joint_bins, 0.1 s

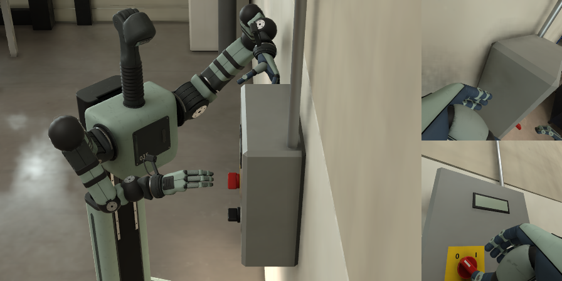R joints 148 27 -5 137 -83 33 -45, 476 -94 1264, 45 87 -20, 70 -21 68, 32, tips 12 17 104, 18 62 105, 3 62 105, -10 62 102. L joints 152 46 85 90 66 -35 23, 452 114 1434, 3 -89 -45, -94 -19 30, 81, tips 13 10 103, 18 -89 104, 3 -89 105, -11 -90 102. Torso joints 773. Camera 1573 -1109 2381, -61 57 -56, 69 72 -1

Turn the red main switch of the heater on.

125 128 134 126 131 131 127 100 128 128 128 128 128 128 128 128 128 128 128 128 128 128 128 128 128 128 128 255 128 128 128 128 128 128 128 128 128 128 128 128 128
